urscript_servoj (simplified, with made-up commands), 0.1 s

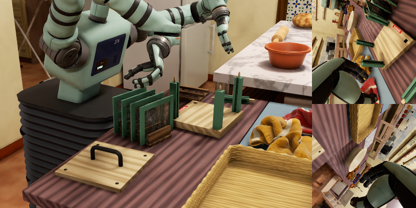R joints 161 58 -147 114 -143 129 -172, 474 -375 240, -49 -80 -34, 87 -48 -12, 33, tips 12 16 104, 18 62 105, 3 62 105. L joints 86 81 -41 117 -109 77 137, 541 184 205, 42 12 -90, -28 96 0, 34, tips 12 -16 104, 18 -62 105, 3 -63 105. Torso joints 129. Base. Camera 986 -1212 564, -44 82 -37, 88 47 0
right: servoj([2.8040, 1.0144, -2.5641, 1.9888, -2.4894, 2.2572, -3.0005])
right: rq_move(151)
right: set_thumb([0.012, 0.016, 0.104])
right: set_index([0.018, 0.062, 0.105])
right: set_middle([0.003, 0.062, 0.105])
left: servoj([1.4946, 1.4064, -0.7098, 2.0474, -1.8963, 1.3379, 2.3918])
left: rq_move(149)
left: set_thumb([0.012, -0.016, 0.104])
left: set_index([0.018, -0.062, 0.105])
left: set_middle([0.003, -0.063, 0.105])
set_torso([0.129])
set_base([0.000, 0.000, 0.0000])

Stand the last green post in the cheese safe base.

right: set_thumb([0.013, 0.017, 0.105])
right: set_index([0.018, 0.061, 0.105])
right: set_middle([0.003, 0.062, 0.106])
left: servoj([1.4663, 1.4067, -0.7116, 2.0636, -1.9094, 1.3122, 2.4056])
left: rq_move(148)
left: set_index([0.018, -0.063, 0.105])
left: set_middle([0.003, -0.062, 0.106])
set_base([0.000, 0.000, 0.0001])
